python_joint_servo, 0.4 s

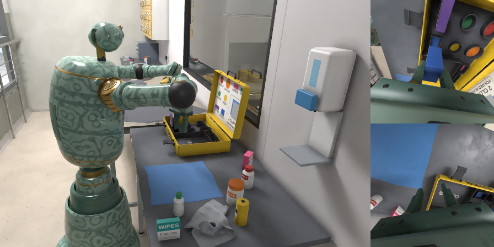R joints 130 66 -117 136 -112 98 -156, 362 -265 172, 2 1 -100, -22 97 0, 45. L joints 92 17 -76 93 125 -108 4, 477 -8 172, -7 -25 -97, 97 -26 0, 33. Torso joints 275. Base. Camera -202 -1257 663, 47 80 -38, 87 -50 3
right.servo_j([2.262, 1.159, -2.037, 2.382, -1.959, 1.709, -2.721])
right.gripper.move(0.045)
left.servo_j([1.612, 0.305, -1.332, 1.632, 2.187, -1.885, 0.078])
left.gripper.move(0.033)
torso.move(0.275)
base.move(0.000, 0.000, 0.000)

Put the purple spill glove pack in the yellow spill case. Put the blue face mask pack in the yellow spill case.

right.servo_j([2.271, 1.174, -2.048, 2.386, -1.967, 1.721, -2.768])
left.servo_j([1.612, 0.289, -1.331, 1.622, 2.178, -1.880, 0.075])
left.gripper.move(0.029)
